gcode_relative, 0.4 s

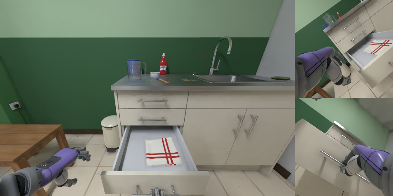R 519 -28 510, 85 1 -53, 53 0 85, 0, tips 15 40 124, 21 51 126, 5 46 123, -13 49 121. L 506 241 688, 37 -7 -93, -91 17 -38, 52, tips 15 -14 124, 21 -80 125, 4 -80 125, -13 -81 122. Base. Head 0 20. Camera 263 0 1048, 94 0 -35, 0 -100 0

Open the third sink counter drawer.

T1 G91 G1 X-16.2 Y-0.7 Z0.9
T2 G91 G1 X0.0 Y0.0 Z0.0 A0.0 B0.0 C0.0 S51.9
